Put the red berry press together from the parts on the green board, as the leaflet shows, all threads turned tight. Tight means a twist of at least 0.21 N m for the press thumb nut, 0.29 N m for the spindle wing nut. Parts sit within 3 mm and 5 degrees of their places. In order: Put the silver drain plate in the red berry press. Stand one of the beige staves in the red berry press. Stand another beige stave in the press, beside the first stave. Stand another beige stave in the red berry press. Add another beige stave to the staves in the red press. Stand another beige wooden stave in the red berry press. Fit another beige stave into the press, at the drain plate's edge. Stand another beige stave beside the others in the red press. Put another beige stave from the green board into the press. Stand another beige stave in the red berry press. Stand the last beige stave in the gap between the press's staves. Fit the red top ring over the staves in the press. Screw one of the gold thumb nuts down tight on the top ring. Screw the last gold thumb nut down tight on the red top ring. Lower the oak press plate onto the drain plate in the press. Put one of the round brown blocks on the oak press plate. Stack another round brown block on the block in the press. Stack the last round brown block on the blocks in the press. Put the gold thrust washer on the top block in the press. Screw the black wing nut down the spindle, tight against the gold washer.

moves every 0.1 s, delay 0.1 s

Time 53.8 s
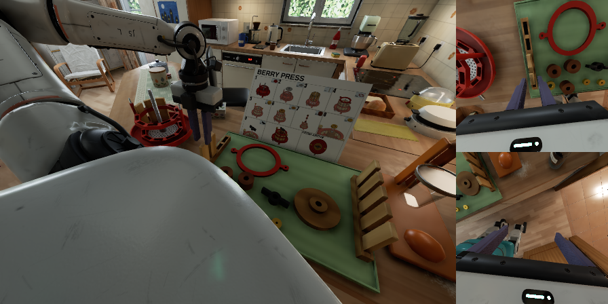C544 R593535205500600500553500415128e571488136 L481584350499600500589501455030e412505325 E558544

L500518500499500499493
L500520500
L500517500
L500510500
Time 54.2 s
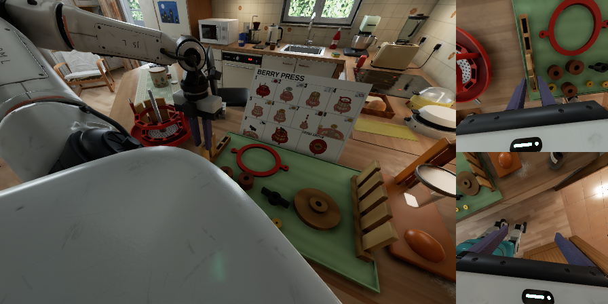C544 R593535205500600500553500415128e571488136 L481591350500600499589499455027e412506326 E558544

hold
hold
L500500500501500500477
hold
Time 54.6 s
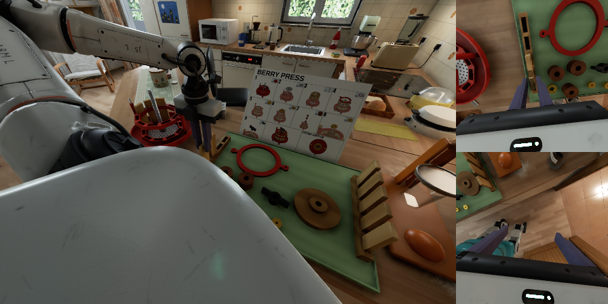C544 R593535205500600500553500415128e571488136 L481593350500600499589499455013e413506326 E558544

hold
hold
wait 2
L500490500
L500479501
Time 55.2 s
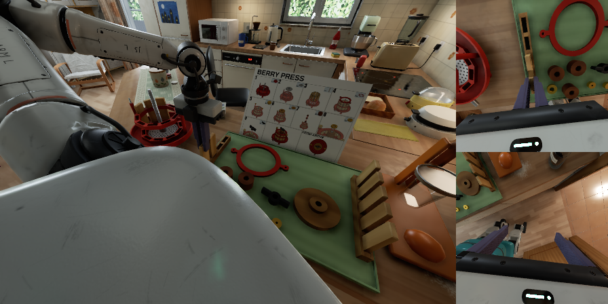C544 R593535205500600500553500415128e571488136 L481593350500600500589500455011e413506326 E558544

L497470502500498500500
L493466505499495500500
L484466511499489500500
L477468517500484500500
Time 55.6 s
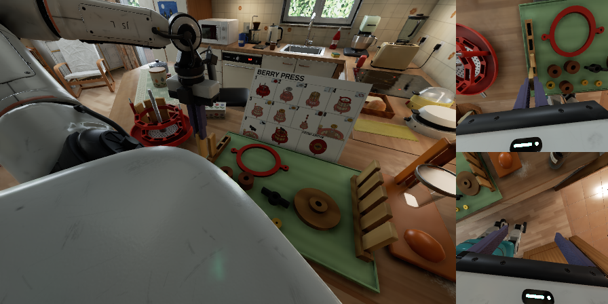C544 R593535205500600500553500415128e571488136 L479579352501600500591499460011e411504323 E558544

L474473520500482500500
L475478521500482501500
L476481522500482501500
L476483523500481501500
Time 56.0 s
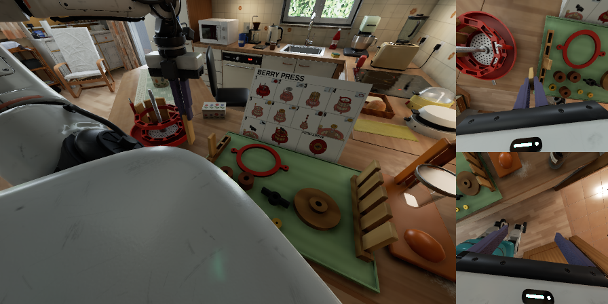C544 R593535205500600500553500415128e571488136 L468568361501600500599499486011e409500315 E558544

L478484524500481501500
L479485524501481501500
L480486525501482501500
L480487525500482500500
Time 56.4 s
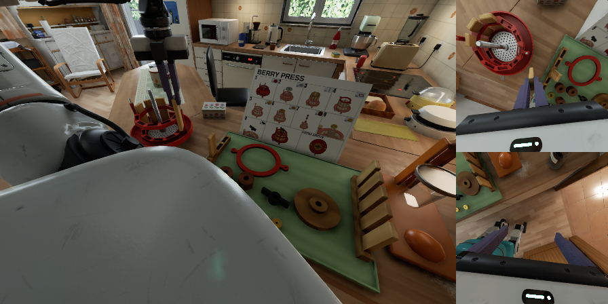C544 R593535205500600500553500415128e571488136 L459561371500600500599500515011e410496314 E558544

L482489526500482500500
L483492527501482501500
L485493528501481501500
L486492529501481500500
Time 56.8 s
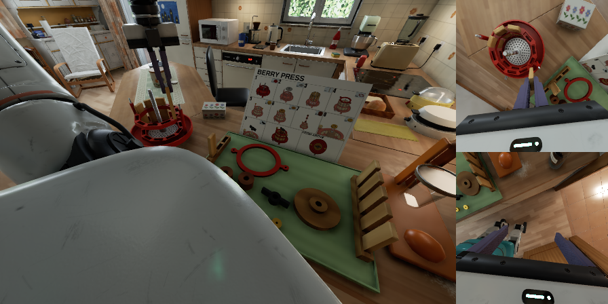C544 R593535205500600500553500415128e571488136 L451556383500600499591500541011e414495317 E558544

L486493529501482500500
L486494530500482501500
L488493531500482501500
L490494531501482501500
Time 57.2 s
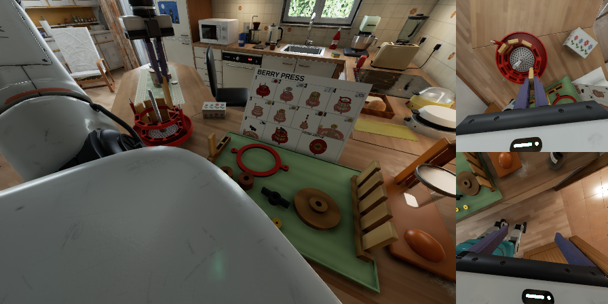C544 R593535205500600500553500415128e571488136 L445553396500600499576500565011e420495324 E558544

L491494530501482501500
L492494528501484500500
L495496522501488500500
L497497515501492500500
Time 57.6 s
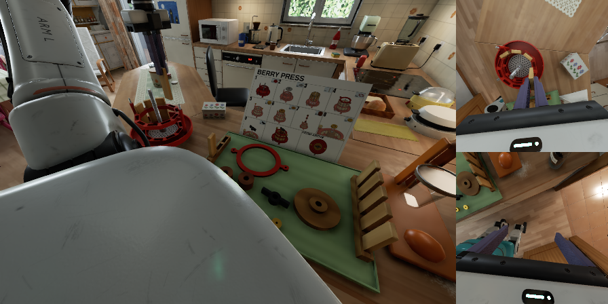C544 R593535205500600500553500415128e571488136 L441551408500600499557500582011e430497334 E558544

L498498507
hold
hold
hold
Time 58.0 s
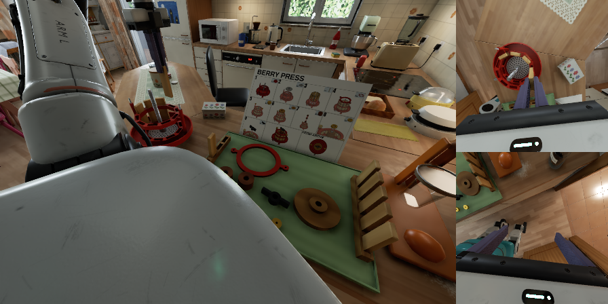C544 R593535205500600500553500415128e571488136 L441550411500600500553500585011e434498338 E558544

L500508500
L500517500
L500523500500499500500
L499523500
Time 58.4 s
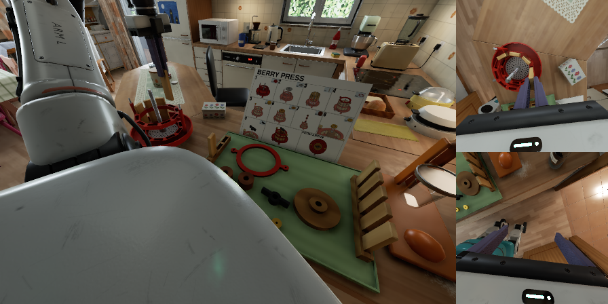C544 R593535205500600500553500415128e571488136 L441555411500600500553500585011e432499337 E558544

L500519500
L500515500
L500517500
L500522500e492510501
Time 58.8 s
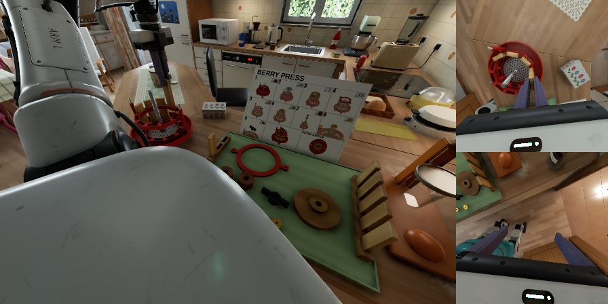C544 R593535205500600500553500415128e571488136 L441563411500600500552500585011e429501337 E558544

L500529500
L500532500
L500528500
L500521500
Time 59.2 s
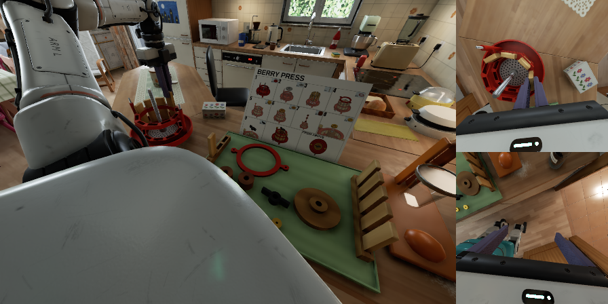C544 R593535205500600500553500415128e571487136 L441576411500600500552500585011e426505337 E558544

L500515500
L500512500500500500510
L500507500500500500508
hold
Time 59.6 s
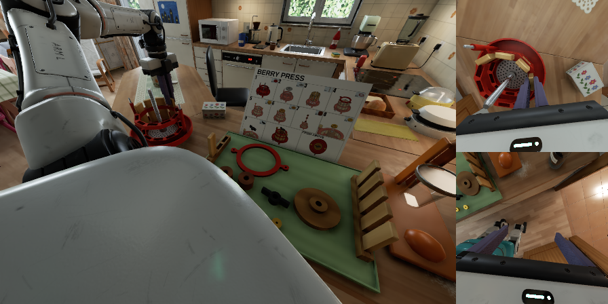C544 R593535205500600500553500415128e571487136 L441582411500600500552500585011e425508338 E558544

hold
hold
hold
hold
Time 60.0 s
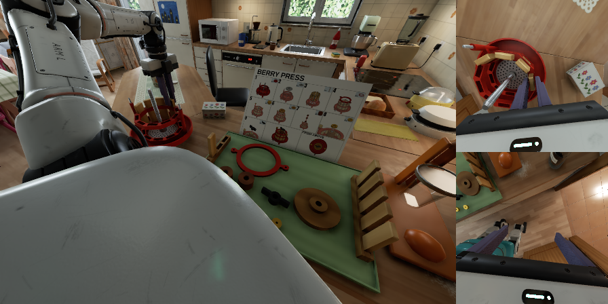C544 R593535205500600500553500415128e571487136 L441582411500600500552500585019e425508338 E558544

hold
L500490500
L500480500500501500500
L503477498500503500500
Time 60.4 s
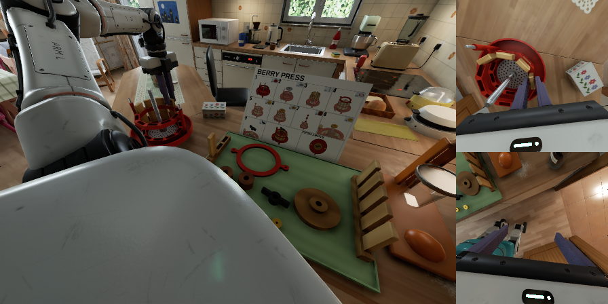C544 R593535205500600500553500415128e571487136 L441580411500600500553500585019e425507338 E558544

L506480494500505500500
L512485488500510500500
L516490482500515500504
L519493479500517500500
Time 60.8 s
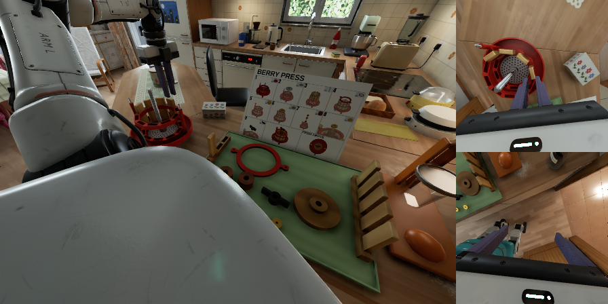C544 R593535205500600500553500415128e571487136 L444572407500600500562500578019e425503335 E558544

L520493479500518500507
L520494479499519500500
L521496479499519499503
L521497479499518499500
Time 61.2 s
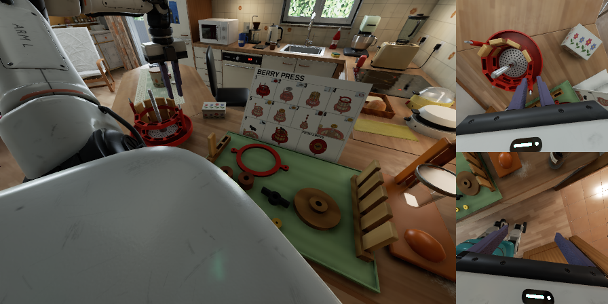C544 R593535205500600500553500415128e571487136 L453569398500600500582500558029e422499330 E558544

L520498478499518500503
L520499478500519500500
L521501479500519499500
L521504479499518499500
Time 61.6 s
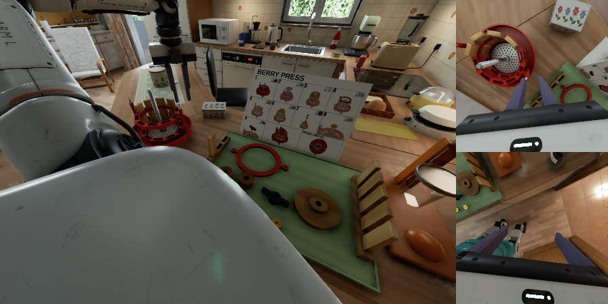C544 R593535205500600500553500415128e571487136 L462568388500600501595500532032e420497327 E558544

L520507479499518500500
L520509479499519500500
L521510478500519500500
L521511478500518499500
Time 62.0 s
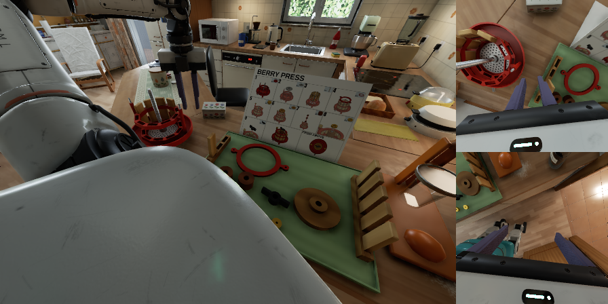C544 R593535205500600500553500415128e571487136 L471571379499600500600501505032e418498326 E558544

L521512479499518499500e497509505
L520512479499519500500
L520514479500518500500
L519515480500517500500
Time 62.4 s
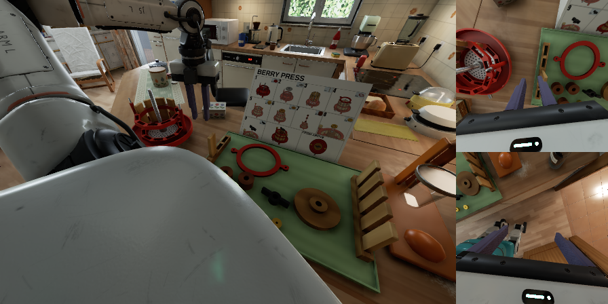C544 R593535205500600500553500415128e571487136 L480577369499600500597501476032e418501328 E558544

L518515481499516499500
L513514486499512499500
L509511491500508500500
L505506495500504500500
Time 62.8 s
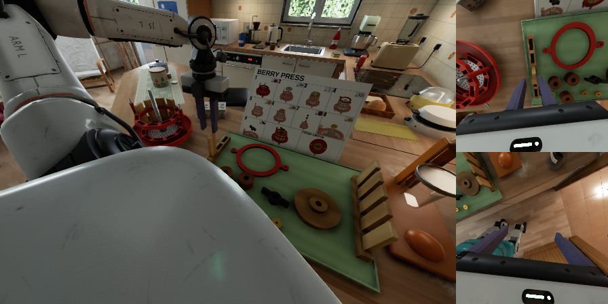C544 R593535205500600500553500415128e571487136 L486583362500600500590500457032e419504331 E558544

hold
hold
hold
L500509500500500500497
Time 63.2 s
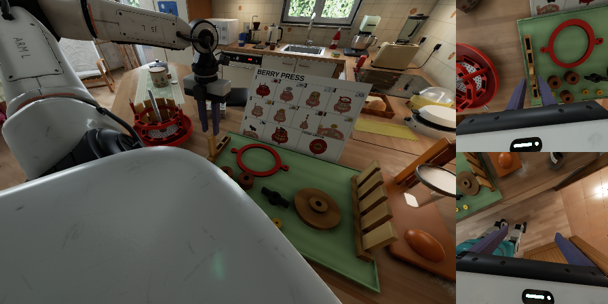C544 R593535205500600500553500415128e571488136 L487584361500600500589500455032e419504332 E558544

L501518500500500499491
L501520500
L500517501
L500510500
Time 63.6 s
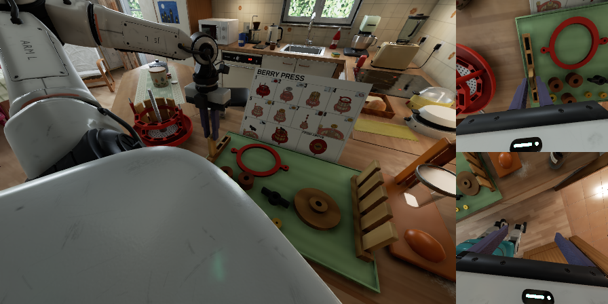C544 R593535205500600500553500415128e571488136 L488591362501600500589499455023e420506333 E558544

L500503500
hold
L500500500500500500477
hold
hold
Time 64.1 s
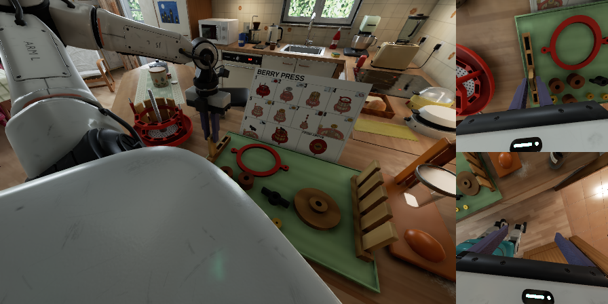C544 R593535205500600500553500415128e571488136 L487593362501600500589499455023e420507334 E558544

hold
hold
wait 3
L500490500
L499479500
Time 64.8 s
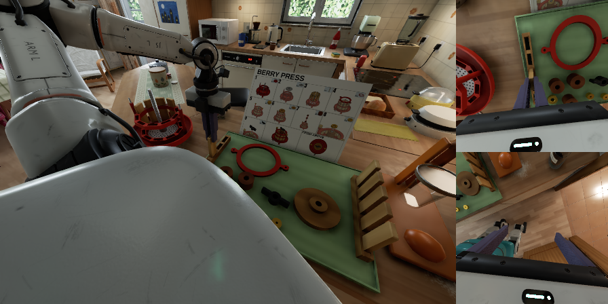C544 R593535205500600500553500415128e571488136 L487593362501600500589499455011e420507334 E558544

L496470501500499500500
L491465503500497500500
L480463507500493500500
L469464510500490501500
